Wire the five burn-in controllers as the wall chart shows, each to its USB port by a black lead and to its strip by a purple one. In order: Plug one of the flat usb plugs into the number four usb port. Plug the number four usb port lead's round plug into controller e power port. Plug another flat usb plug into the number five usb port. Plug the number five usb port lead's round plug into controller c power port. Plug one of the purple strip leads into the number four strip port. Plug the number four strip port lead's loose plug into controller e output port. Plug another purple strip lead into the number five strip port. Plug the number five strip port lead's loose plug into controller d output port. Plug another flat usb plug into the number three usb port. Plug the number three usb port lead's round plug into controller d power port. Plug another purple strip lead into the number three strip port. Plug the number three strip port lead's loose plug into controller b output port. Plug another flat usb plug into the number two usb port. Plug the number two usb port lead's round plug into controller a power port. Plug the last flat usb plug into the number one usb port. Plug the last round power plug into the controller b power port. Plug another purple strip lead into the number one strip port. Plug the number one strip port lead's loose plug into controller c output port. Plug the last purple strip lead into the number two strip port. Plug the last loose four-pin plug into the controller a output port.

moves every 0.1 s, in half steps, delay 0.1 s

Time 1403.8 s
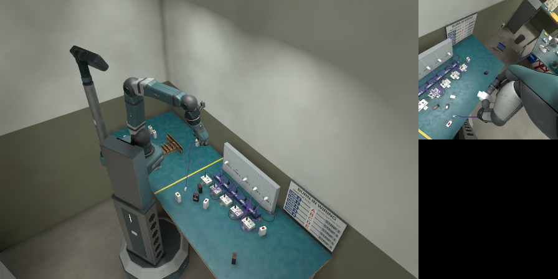C540 R491745532483592535560538430007t517529607i519555609m506546562e404695577

B460499536
R498500498 B451498544
R500500500 B443497550
B437497555
B433497557
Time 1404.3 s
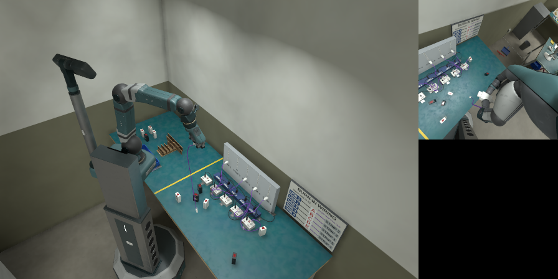C540 R485745524478592532570538440007t517529607i519555609m506546562e391695554

B431496560
B431496561
B433496558
R502500502 B437496554
B442497550
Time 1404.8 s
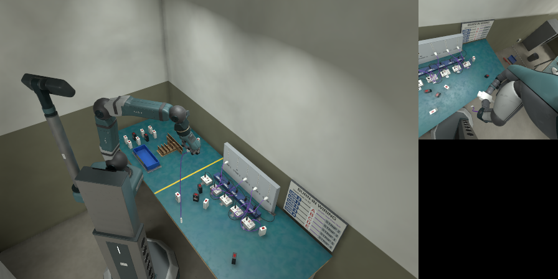C540 R478745511471592526582538457007t517529607i519555609m506546562e380695521

B449498542
B458498535
B469499527
B480499517
R501500504 B491499508
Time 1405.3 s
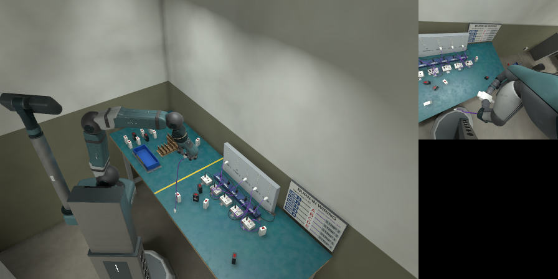C540 R475745502468592522587538468007t517529607i519555609m506546562e377695501

B502499506
R500500502 B513499512
B523500523
R499500506 B533500535
Rt500503498i502492496 B542501544
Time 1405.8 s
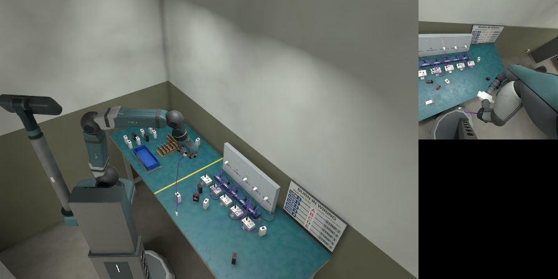C540 R475745509467592521588538471007t517529607i519555609m506546562e377695505

B549502551
B556503558
B562503562
B567504566
R497500504 B570505569
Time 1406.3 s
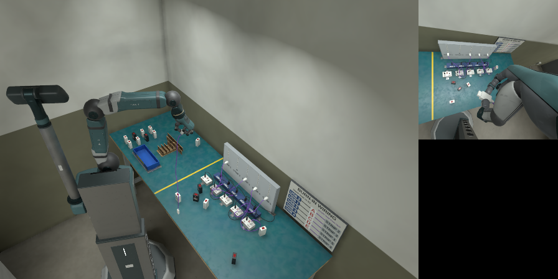C540 R465745558464592514592538489007t517529607i520555609m506546562e368695539

R498500502500498500500 B571505571
B571505569
R498498498500500500500 B570505567
B567505564
B562504559
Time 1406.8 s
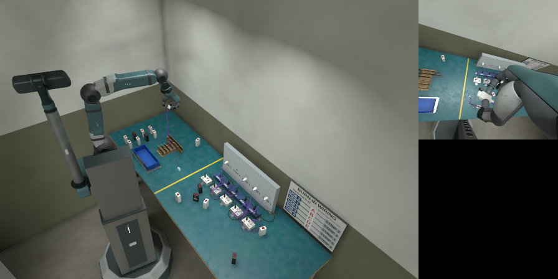C540 R439745616461592504592538513007t517529607i520555609m506546562e351695572

B557503552
B550503546
B542502540
B534502531
R503500496 B524501521
